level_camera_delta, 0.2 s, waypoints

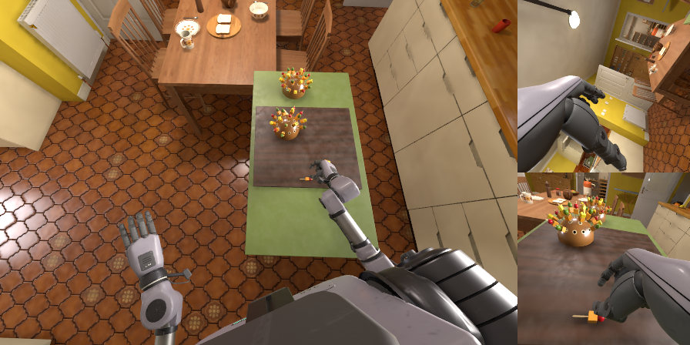R 251 776 262, -40 91 12, 30 1 95, 15, tips 14 26 124, 22 67 125, 5 44 74, -11 40 66, -27 37 60. L -355 580 -4, -63 61 49, -1 62 -78, 96, tips 15 12 123, 26 -105 124, 5 -106 125, -16 -106 122, -40 -102 103. Base. Camera 840, 0 95 31, 100 0 0

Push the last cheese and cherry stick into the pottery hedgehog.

R507507484492501515501t500500500i500500500m500500500r500500500l500500500 L500500500500500500500m500500500 B500500500
